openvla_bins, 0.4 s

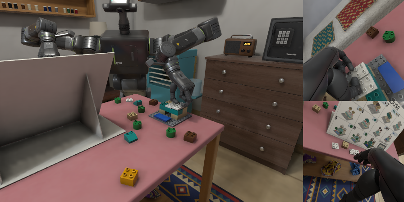R -428 -124 781, -1 93 36, 42 33 -85, 96, tips 15 -12 123, 21 106 124, 4 106 125, -13 107 122, -28 104 102. L 114 20 685, 0 93 36, -68 -27 68, 8, tips 18 -31 107, 18 -62 108, 6 -45 63, -10 -43 56, -22 -41 51. Base. Camera 317, 0 -93 -36

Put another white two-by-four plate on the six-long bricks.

128 128 128 128 128 128 255 128 128 128 128 128 128 128 128 128 128 128 128 128 128 128 128 125 127 128 128 128 24 127 137 132 126 118 132 128 128 128 128 128 128 128 128 128 128 128 128
